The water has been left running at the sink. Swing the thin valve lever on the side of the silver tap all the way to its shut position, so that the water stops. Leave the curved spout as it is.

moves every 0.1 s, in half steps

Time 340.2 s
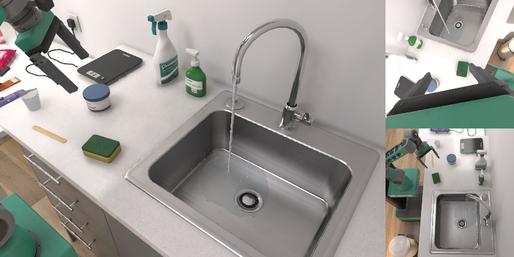C541 R427602420541590515499517402110e375583345

R500500500500500500460
R513504497503502503460
R532510493507506507460
R559518488512512513500
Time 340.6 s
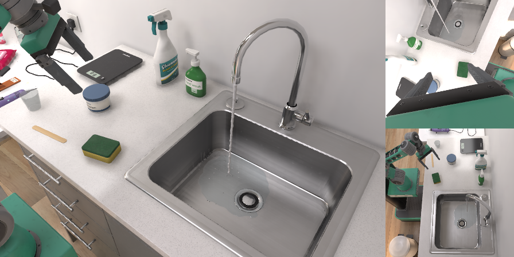C541 R431604419538591517495520402099e375583345

R577522485517514517460
R592526480524516518460
R601526478529516517460e489510496
R606524475532516512460
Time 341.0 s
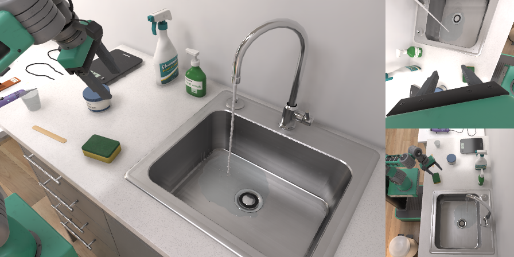C541 R449609415528592528482534408063e376583347

R609520473535516506460
R609520473535514504460
R611522471534514502460
R612520470530514498460
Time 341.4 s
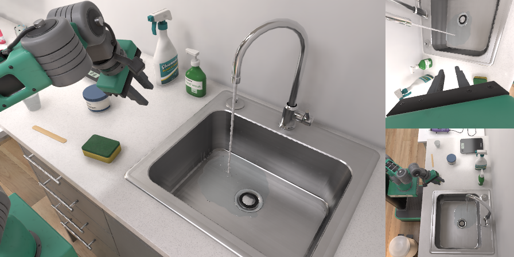C541 R471613409529584546472553420027e379584348

R614522471526516496500
R614522471523516496500
R616524472520518496500
R615524473517520495500
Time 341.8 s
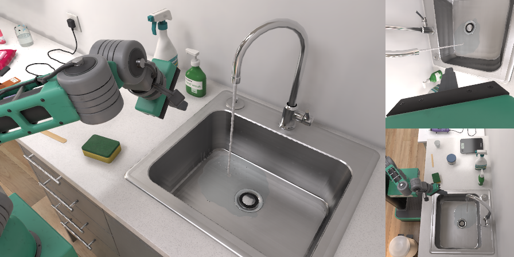C541 R493618403536576554465565432000e389587347

R615526476514522495500
R615526479510522496500
R616526480510522496500
R617526484507522496500
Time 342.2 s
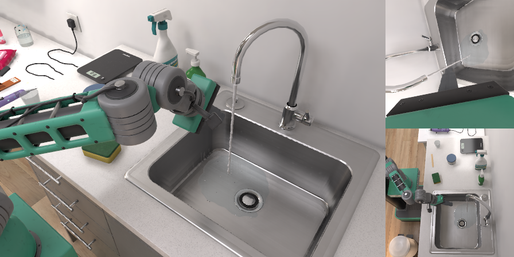C541 R516623399544571554457570443000e401590347

R618528489507522496500
R616530499504524496500
R616532507504524496500
R612532518504524496500
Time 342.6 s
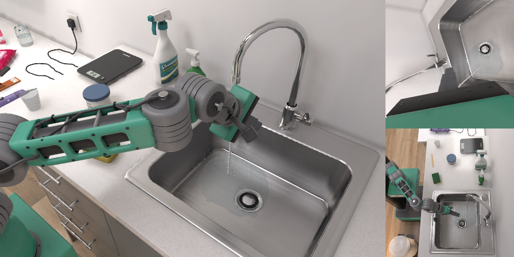C541 R538629398553569549450572452000e415596348

R612532529504526496500
R602532540503524497500
R585528548502522496500
R564524548502518496500
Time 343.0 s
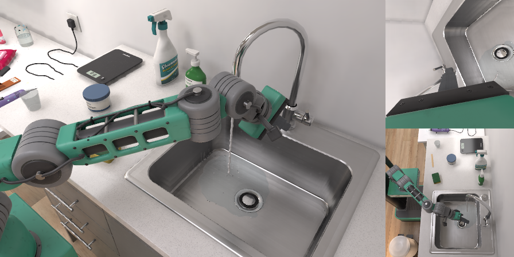C541 R556635404559568543444573460000e428604354

R544516544502514496500
R525508531
R512506516501504499500
R502500506
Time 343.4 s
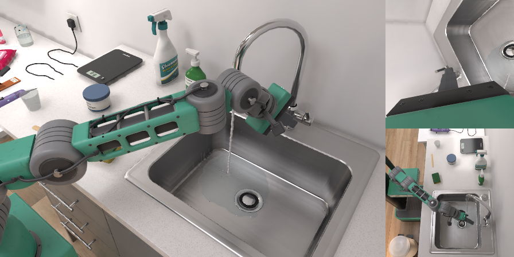C541 R562637410563567540443574465000e432608358

hold
hold
hold
R503502503
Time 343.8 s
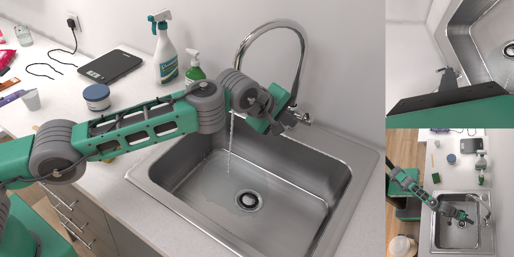C541 R562637410563567540443574465000e432608358

R515508511502500496500
R531516520505500493500
R539518529506500489500
R540514534506500489500
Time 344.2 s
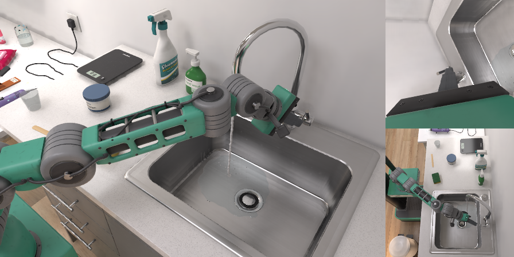C541 R567640413565564541446577467000e435612360

R536502535506500489500
R531492534506500489500
R528486531506502489500
R526482533506502489500
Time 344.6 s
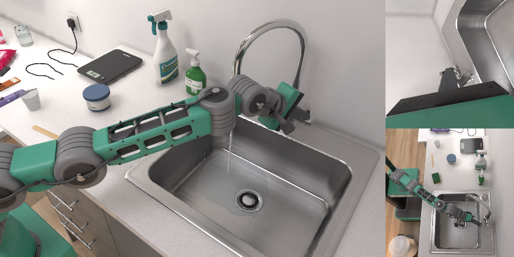C541 R574638420570557543452582470000e439617363

R528484537506500492500
R528492537506498492500
R528498534505498493500
R525504531505500493500
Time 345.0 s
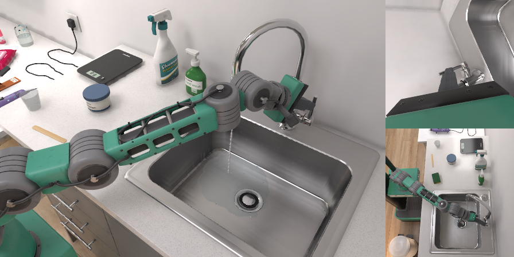C541 R578636425573552545456586473000e444622366

R521508527503500495500
R517510522
R510510515501500499500
hold
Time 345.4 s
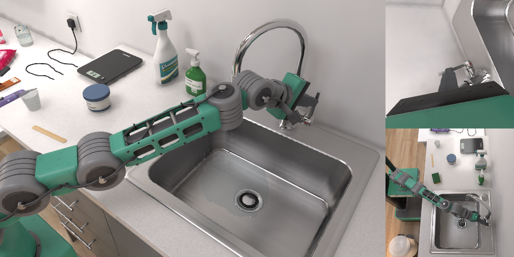C541 R581635429575548546459588475000e446625368

hold
hold
R500510503499500501540
R489508488498500504540e488470489
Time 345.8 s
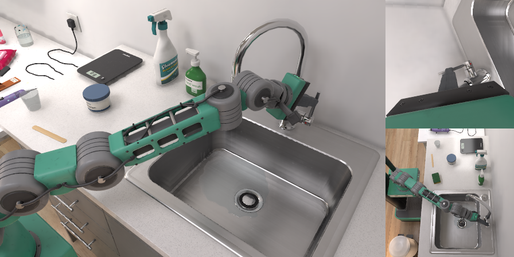C541 R581635429575548546459588475000e446625368

R475506469495498507540e470440478
R454500439494498511540
R436488418492500512540
R426486408492500515540
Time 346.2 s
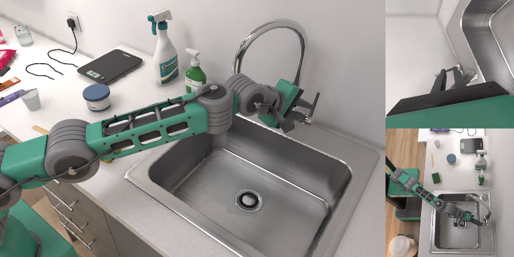C541 R573635419572554544455584472022e437611362

R426490411492500515540
R434492417491500514540
R442492428492500512540
R458494446494500511540
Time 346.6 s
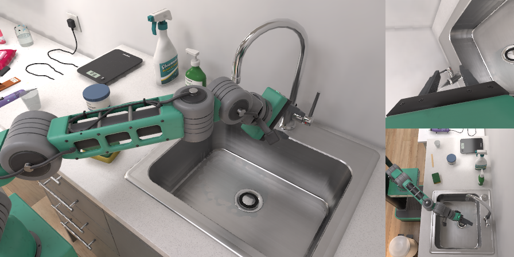C541 R559633402567562541447579468062e425600354

R471498461497500508540
R484498479497500505540
R493500493497498503534
hold
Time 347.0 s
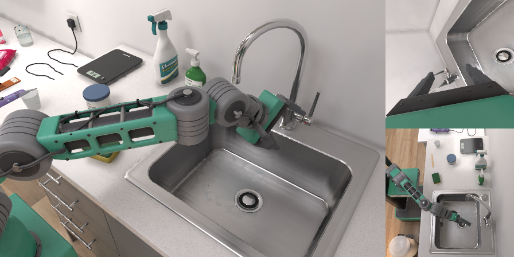C541 R556633398565564540446577466098e422597352

R500502500500500500500
R500500500
hold
hold
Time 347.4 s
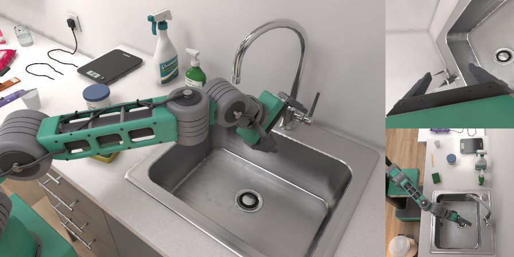C541 R556633398565564540446577466110e422597352

hold
hold
hold
hold
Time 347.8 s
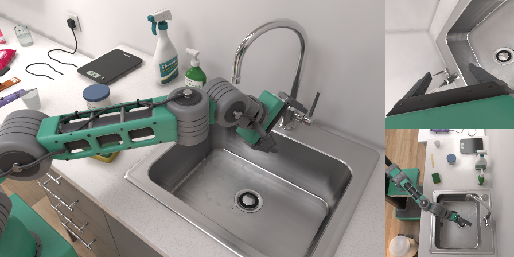C541 R556633398565564540446577466110e422597352

hold
hold
hold
hold
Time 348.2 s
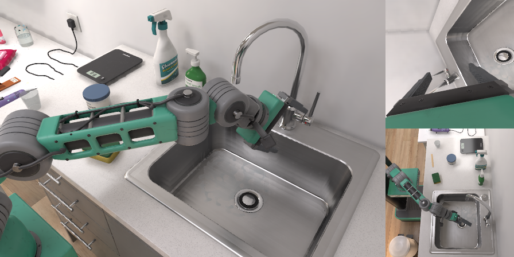C541 R556633398565564540446577466110e422597352

hold
hold
hold
hold
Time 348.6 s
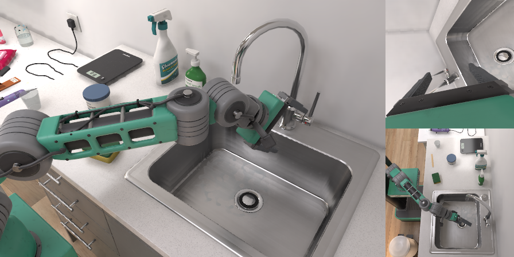C541 R556633398565564540446577466110e422597352

done
